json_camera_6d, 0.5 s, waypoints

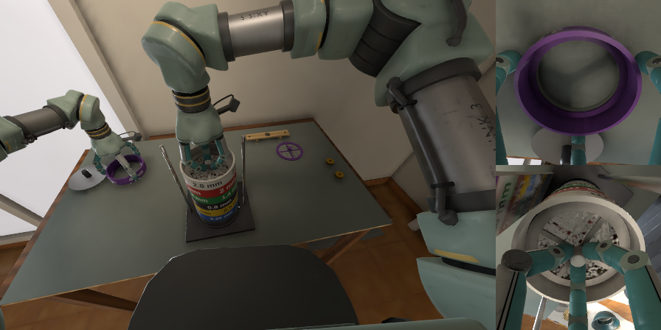R -94 -4 426, 0 68 73, 24 71 -66, 11, tips 0 -14 145, 12 6 146, -11 6 146. L -450 6 664, 0 68 73, 76 48 -45, 123, tips 0 69 147, 61 -35 147, -60 -35 147. Base. Head -3 47. Camera 538, 0 -68 -73
{"right": {"position": [-0.094, -0.004, 0.426], "rotation": [0.970, -0.180, 0.165, 0.244, 0.711, -0.659], "gripper": 0.011, "thumb": [0.000, -0.014, 0.145], "index": [0.012, 0.006, 0.146], "middle": [-0.011, 0.006, 0.146]}, "left": {"position": [-0.450, 0.006, 0.664], "rotation": [0.656, -0.551, 0.516, 0.755, 0.480, -0.447], "gripper": 0.123, "thumb": [0.000, 0.069, 0.147], "index": [0.061, -0.035, 0.147], "middle": [-0.060, -0.035, 0.147]}, "base": [0.000, 0.000, 0.000], "head": [-0.056, 0.816]}

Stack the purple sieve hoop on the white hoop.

{"right": {"position": [-0.093, -0.009, 0.420], "rotation": [0.970, -0.178, 0.168, 0.244, 0.708, -0.662], "gripper": 0.030, "thumb": [0.000, -0.022, 0.146], "index": [0.021, 0.012, 0.147], "middle": [-0.021, 0.012, 0.146]}, "left": {"position": [-0.450, 0.007, 0.665], "rotation": [0.658, -0.547, 0.517, 0.753, 0.479, -0.451], "gripper": 0.104, "thumb": [0.000, 0.047, 0.149], "index": [0.029, -0.016, 0.147], "middle": [-0.027, -0.016, 0.146]}, "base": [0.000, 0.000, 0.000], "head": [-0.059, 0.816]}
